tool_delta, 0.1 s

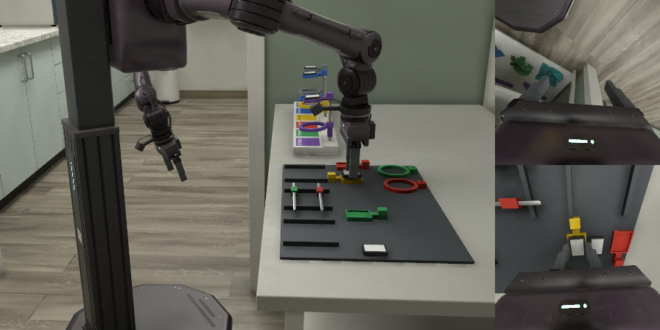R 237 450 1250, 0 100 0, 0 0 100, 30. L -250 667 1845, 26 96 14, -48 0 88, 110. Base. Camera 1305, 0 33 94, 100 1 0

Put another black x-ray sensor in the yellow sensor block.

R499499506500500500496 B500500500
